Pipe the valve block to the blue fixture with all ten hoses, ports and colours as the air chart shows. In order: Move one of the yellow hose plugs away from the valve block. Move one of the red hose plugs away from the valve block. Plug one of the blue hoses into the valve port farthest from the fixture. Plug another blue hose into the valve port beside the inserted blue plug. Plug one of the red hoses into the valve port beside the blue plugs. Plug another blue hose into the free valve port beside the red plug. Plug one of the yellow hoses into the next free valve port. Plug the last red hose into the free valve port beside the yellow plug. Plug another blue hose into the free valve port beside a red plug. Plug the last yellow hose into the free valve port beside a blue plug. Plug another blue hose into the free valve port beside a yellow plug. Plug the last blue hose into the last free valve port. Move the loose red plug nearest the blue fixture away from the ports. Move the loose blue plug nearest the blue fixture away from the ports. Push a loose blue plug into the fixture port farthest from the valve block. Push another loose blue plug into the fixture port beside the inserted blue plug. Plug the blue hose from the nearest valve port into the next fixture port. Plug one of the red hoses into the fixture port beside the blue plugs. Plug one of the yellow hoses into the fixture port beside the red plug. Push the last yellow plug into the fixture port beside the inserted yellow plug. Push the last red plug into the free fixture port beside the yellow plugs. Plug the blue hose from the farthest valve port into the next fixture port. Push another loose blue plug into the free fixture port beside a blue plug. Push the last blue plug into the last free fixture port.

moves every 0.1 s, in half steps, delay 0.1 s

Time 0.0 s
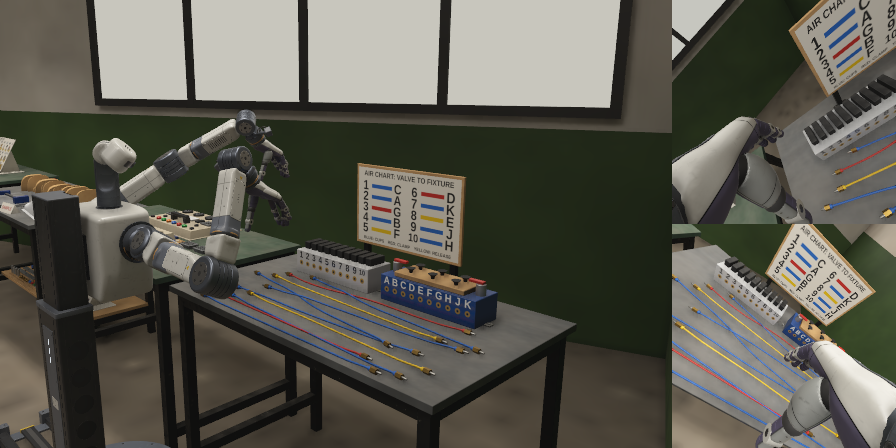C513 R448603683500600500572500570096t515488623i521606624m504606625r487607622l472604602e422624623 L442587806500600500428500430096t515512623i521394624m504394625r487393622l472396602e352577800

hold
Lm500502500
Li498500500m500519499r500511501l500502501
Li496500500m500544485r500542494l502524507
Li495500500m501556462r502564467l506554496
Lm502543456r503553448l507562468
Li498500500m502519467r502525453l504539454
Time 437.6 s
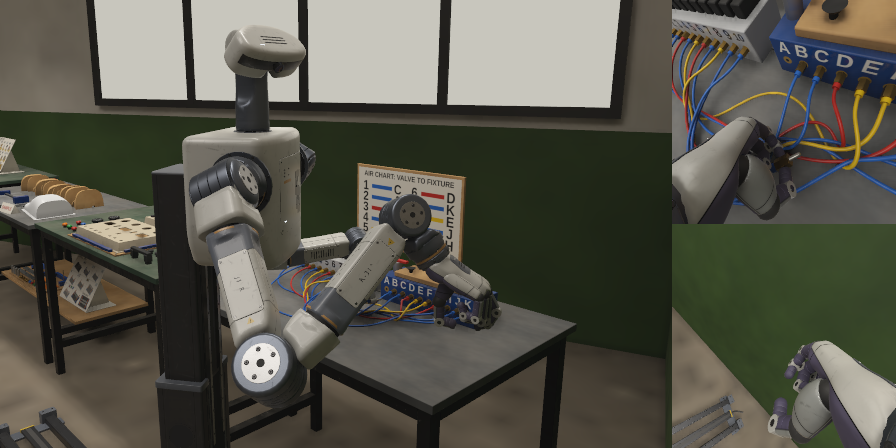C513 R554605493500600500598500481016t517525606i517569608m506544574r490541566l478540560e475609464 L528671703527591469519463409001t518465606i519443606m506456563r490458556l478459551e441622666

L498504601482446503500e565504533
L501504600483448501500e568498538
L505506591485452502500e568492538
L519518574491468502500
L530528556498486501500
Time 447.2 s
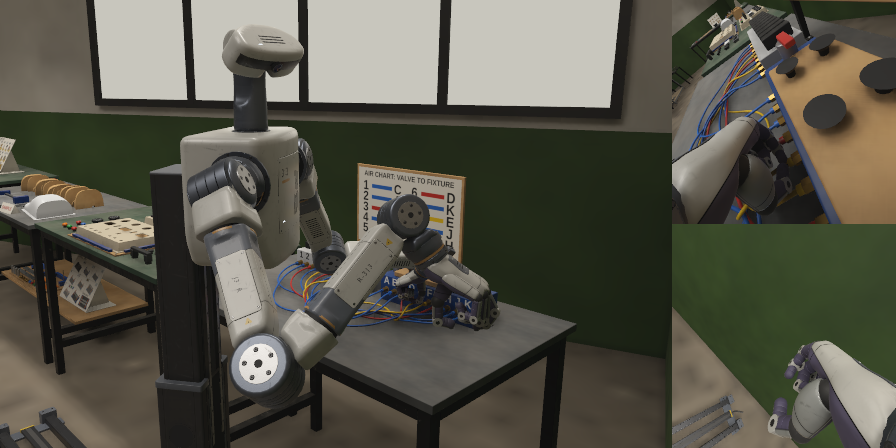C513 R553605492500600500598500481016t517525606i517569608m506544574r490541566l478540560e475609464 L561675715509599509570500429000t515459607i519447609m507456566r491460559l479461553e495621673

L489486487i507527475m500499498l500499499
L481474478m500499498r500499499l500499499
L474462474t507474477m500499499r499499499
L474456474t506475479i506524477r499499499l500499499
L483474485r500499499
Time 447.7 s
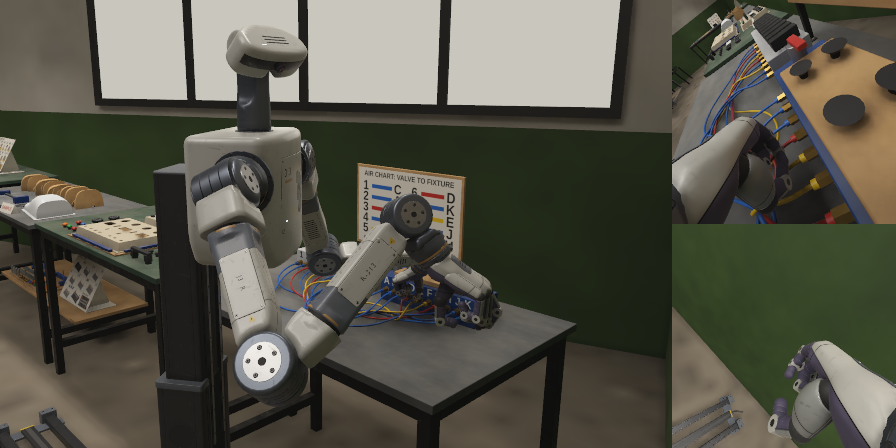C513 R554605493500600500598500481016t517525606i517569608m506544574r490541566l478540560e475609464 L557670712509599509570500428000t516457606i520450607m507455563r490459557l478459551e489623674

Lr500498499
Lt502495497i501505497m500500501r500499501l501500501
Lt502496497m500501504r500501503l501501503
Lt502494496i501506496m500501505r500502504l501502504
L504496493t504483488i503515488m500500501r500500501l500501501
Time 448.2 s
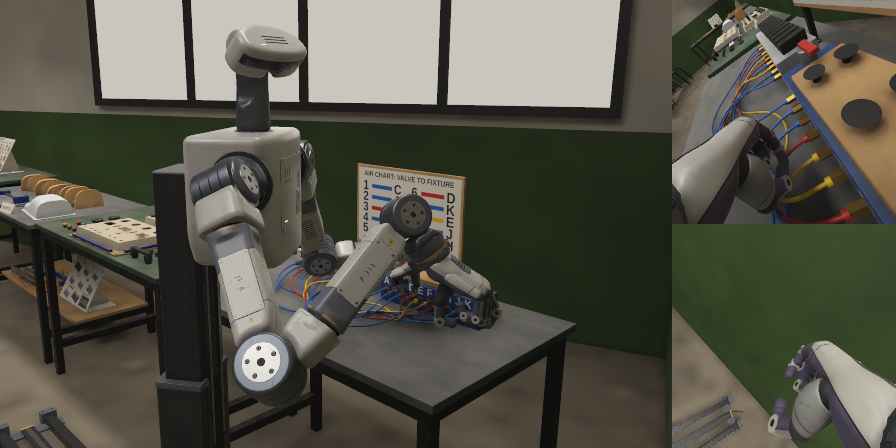C513 R554605493500600500598500481016t517525606i517569608m506544574r490541566l478540560e475609464 L556667710509599509570500428000t516458606i520450608m507455564r490457557l479458552e487623674

L522496473t504484489i503514489m500500497r500499497l500499498e521500493
L543498450t503488492i502510492m500500497r500499497l500499498e538500482
L563496431t503492494i502507494m500500497r500499497l500499498e559504461
L574494415t503495496i502504496m500500497r500499498l500499498e574514423
L578494408t502499498i501501499r500499498e581514398
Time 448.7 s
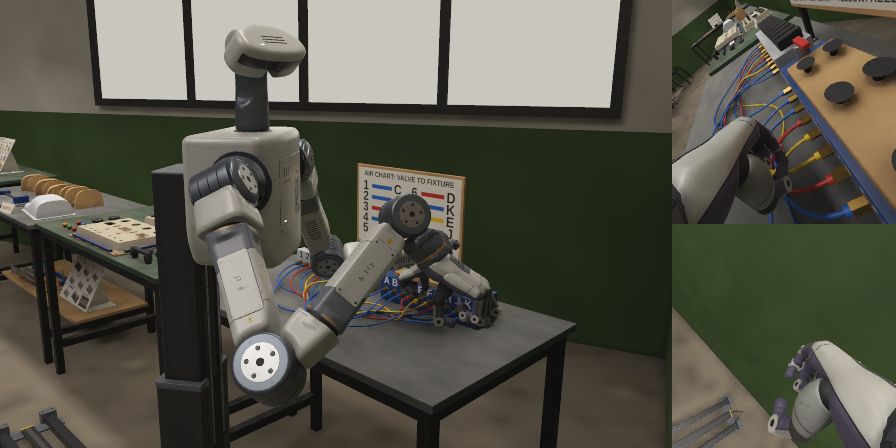C513 R554605493500600499598500481016t517525606i517569608m506544574r490541566l478540560e475609464 L564666701509599509569500428000t515458606i519449607m507456564r490458557l478459552e495623669

L581494405t502501499i501499500m500499499e582500403
L575500419m500499502r500500502l501501501
L567510438m500500504r500501503l501501503
L547528474m500501505r500501504l501502504
L533540501t501493496i501506496m500501504r500501503
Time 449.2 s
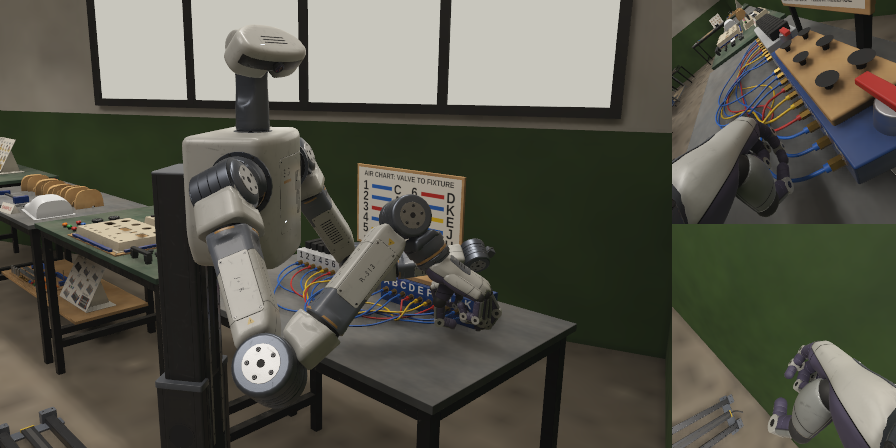C513 R554605492500600500598500481016t517525606i517569608m506544574r490541566l478540560e475609464 L584666679509599509570500428000t517460605i520448607m507455563r490457557l478459551e515622648

L523542515t503483489i503514489
L518534518t503482487i503516487m500499498r499500498l500499499
L517522519t503487492i502511492m500500497l500499498
L516508517t503492495i502508495m500500497
L513502514t504489493i504513491m500500497r500499498l500499498
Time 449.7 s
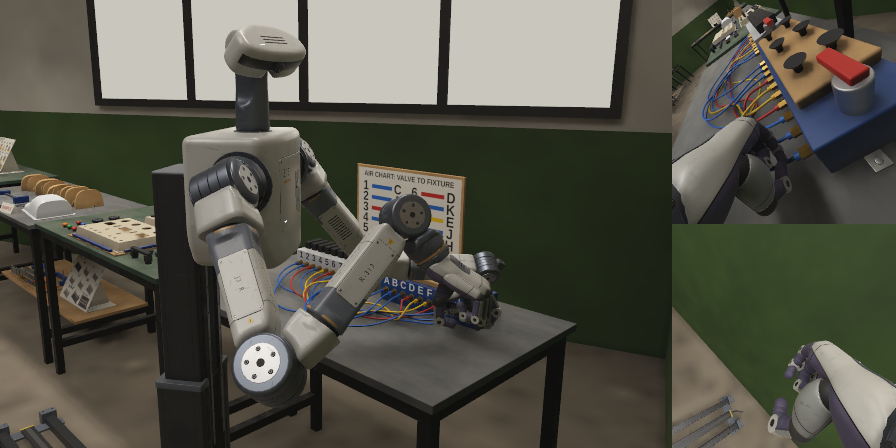C513 R554605493500600500598500481016t517525606i517569608m506544574r490541566l478540560e475609464 L590675681509599509570500428000t515458604i519449606m507455565r490458558l478459553e523617647

L510502509t506479485i506521483m500499498
L508502509t507476481i507524479
L510500509
L511502512t507475480
L511502512i507524478
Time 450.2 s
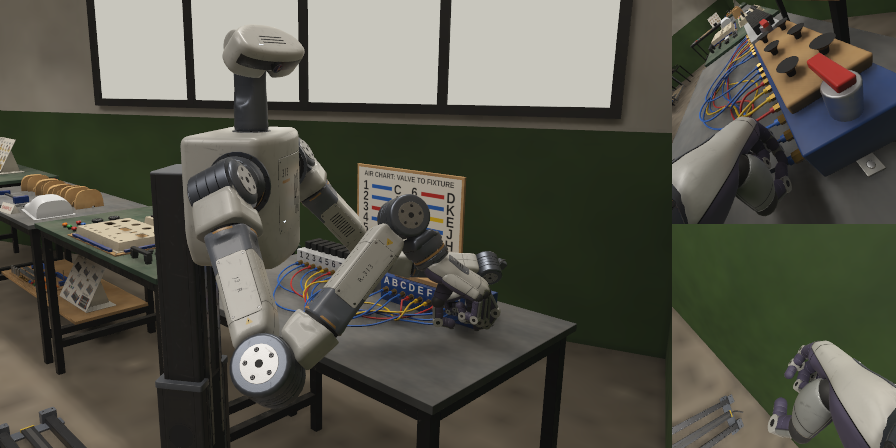C513 R553605492500600500598500481016t517525606i517569608m506544574r490541566l478540560e475609464 L592675683509599509570500428000t515458605i519449607m507455562r490457556l478458551e525615648

L511504512t507475480
hold
Lt507475480i506525478
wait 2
Li507526477
L509504511
L503502503
L493496496
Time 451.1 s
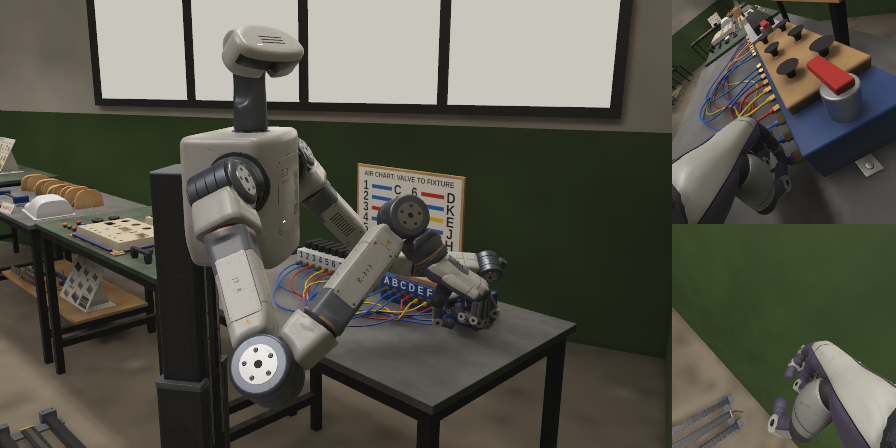C513 R553605492500600500598500481016t517525606i517569608m506544574r490541566l478540560e475609464 L592675683509599509570500428000t515457605i519449607m507455562r490457556l478458551e525615648

L483486487
L477472479
L476460474
L477464477
L487482488t505484489i504515488
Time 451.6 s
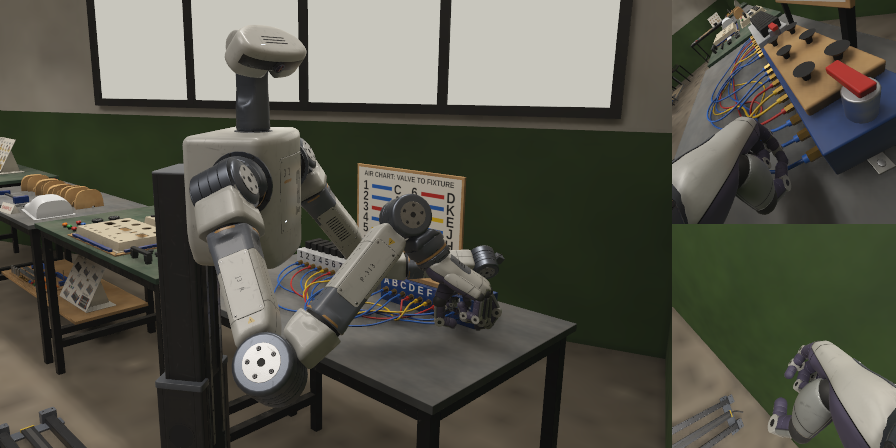C513 R554605493500600500598500481016t517525606i517569608m506544574r490541566l478540560e475609464 L588669679510599509569500428000t515457606i519449608m507455562r490457556l478458551e519620647

Lt504488491i503513491m500499498r500499498l500499498
L501502502t504492494i503508494m500499497
Lt504492494r500499498
Lt503493495i501506495m500499498r500499498l500499498
L499496496500504500500t503495496i502504496l500500499
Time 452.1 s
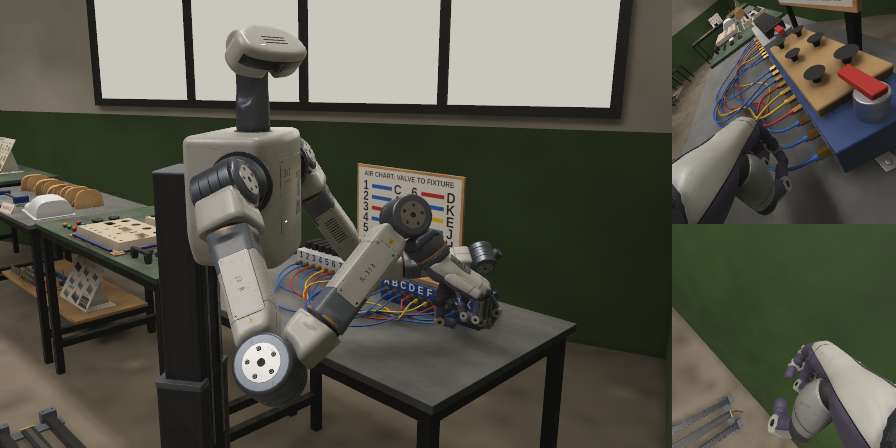C513 R554605493500600500598500481016t517525606i517569608m506544574r490541566l478540560e475609464 L587667678509599509570500428000t515458605i519450607m507454560r490456554l478457549e518621647

L499488489500514500500t502503499i501495499m500502504r500502502l500501501
L497480481501524502500t501515501i499484501m500503510r500503506l502504506
L496472472501534502500t500520502i497479502m500504512r500503511l501504509
L495464465501542502500i497484502m499501511
L494458461501550502500t500508500i498493500e464512525
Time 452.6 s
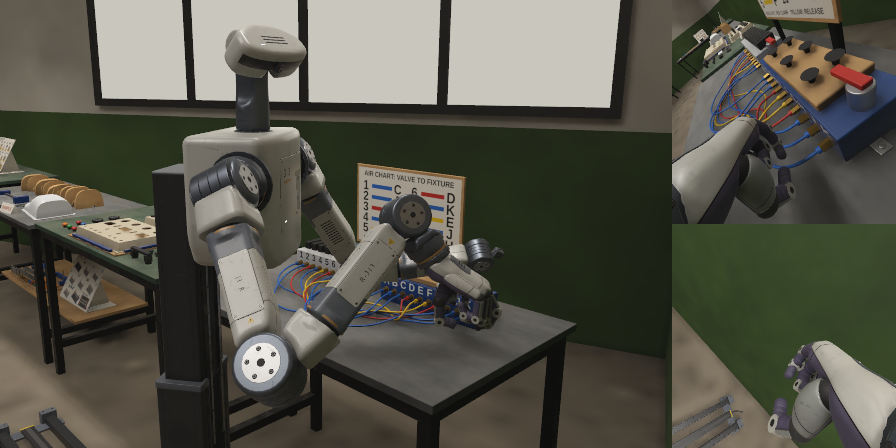C513 R554605493500600500598500481016t517525606i517569608m506544574r490541566l478540560e475609464 L586663674510599508557501418008t516470606i519436608m507457568r490459559l479460553e513623648

L494454457501554502500t500501500r500500502l501500502
L494454457501554504500t501499500i500501499m500499501r500500502l501500502
L494454455501556504500
L494454455501556502500i500501500
L494454455501556502500t500499500l500500501
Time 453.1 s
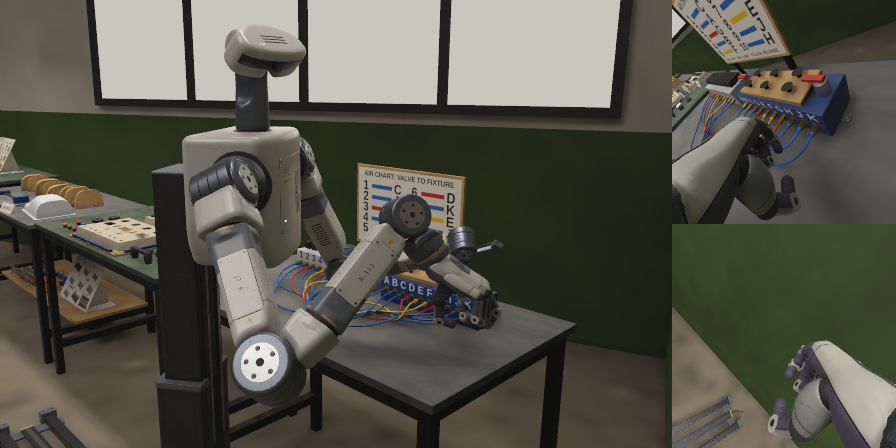C513 R554605493500600500598500481016t517525606i517569608m506544574r490541566l478540560e475609464 L585651662510599505511504401019t517477606i518429608m506456574r490460565l479461559e505626654

L494454455501556504500i500501500e488492536
L494454455501556504500t500499500i500501500e493490538
L494454455501556502500t500499500e496488534
L496454457501554502500
L496452455501554504500
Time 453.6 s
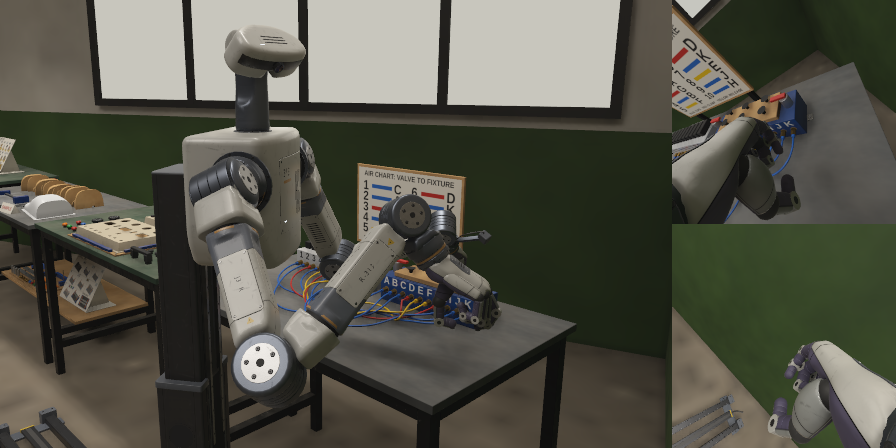C513 R554605493500600500598500481016t517525606i517569608m506544574r490541566l478540560e475609464 L583638650508600502460505409017t517476606i517431608m506456574r490460566l479461560e501624663

L494452455501556504500
L494452455501556502500
L494452455501556502500
L494454455501556504500
L494454455501556504500e521478522
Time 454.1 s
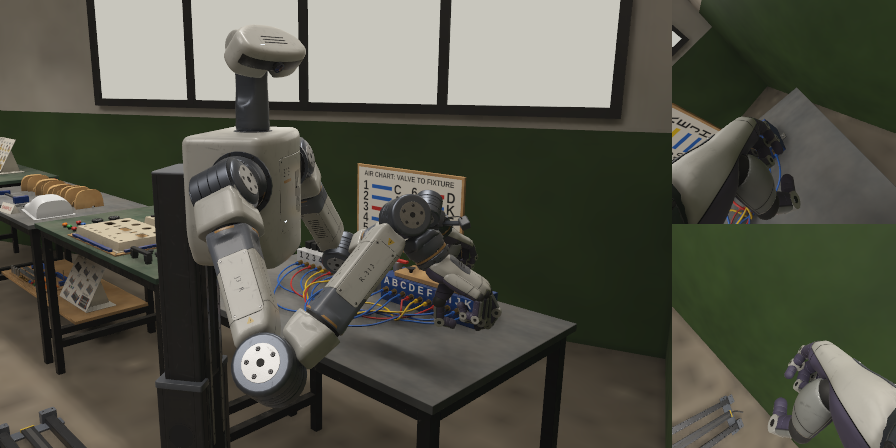C513 R554605493500600500598500481016t517525606i517569608m506544574r490541566l478540560e475609464 L581625638506600500420505441017t517475606i517431608m506456574r490460566l479461560e503620670

L496452455499556502500e524476519
L496452455499556504500e525476513
L496454457501554504500e529478508
L494458461501548502500
L495464465499542502500
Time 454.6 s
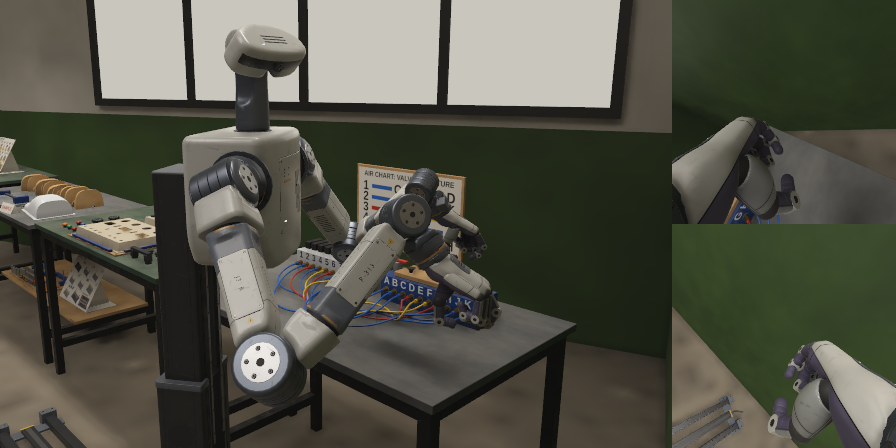C513 R554605493500600500598500481016t517525606i517569608m506544574r490541566l478540560e475609464 L580613625502600500401502488017t517475606i517431608m506456574r490460566l479461560e510614674

L497470472499534502500
L498478479499526502500
L499484483499520502500
hold
hold
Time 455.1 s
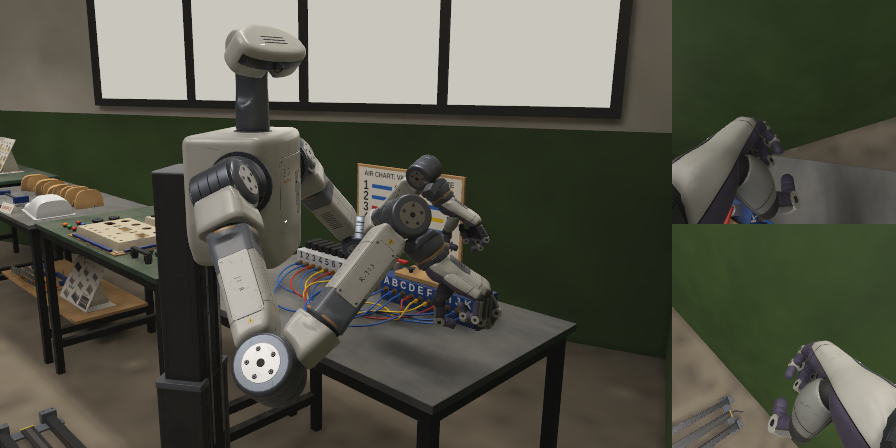C513 R554605493500600500598500481016t517525606i517569608m506544574r490541566l478540560e475609464 L579605618500600500402500518017t517475606i517431608m506456574r490460566l479461560e516610673

hold
L500500500500500500500
hold
hold
hold
